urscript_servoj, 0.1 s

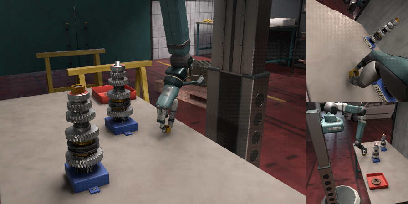R joints -19 93 104 -54 0, 417 141 808, 0 0 -100, 94 33 0, 12, tips 15 28 124, 15 67 125, 6 44 65. Torso joints 936. Base. Camera 983 873 1201, -54 -78 -31, -82 58 -2
servoj([-0.3364, 1.6181, 1.8207, -0.9455, 0.0012])
rq_move(223)
set_thumb([0.015, 0.028, 0.124])
set_index([0.015, 0.067, 0.125])
set_middle([0.006, 0.044, 0.065])
set_torso([0.936])
set_base([0.000, 0.000, 0.0000])

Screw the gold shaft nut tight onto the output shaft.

servoj([-0.3314, 1.5287, 1.9188, -0.9537, -0.0029])
rq_move(255)
set_thumb([0.016, 0.041, 0.121])
set_index([0.017, 0.055, 0.122])
set_middle([0.006, 0.044, 0.063])
set_base([0.000, 0.000, 0.0002])
